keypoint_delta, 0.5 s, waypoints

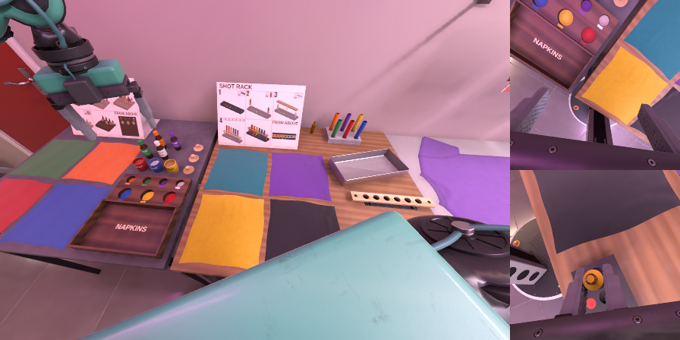R 371 526 115, -54 82 20, 35 0 94, 19. L -291 226 308, 0 100 0, 94 0 35, 110. Base. Camera 1441, 0 77 64, 100 0 0

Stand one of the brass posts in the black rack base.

R488519501506500519493500483 L500500500500501501500501501 B500500500
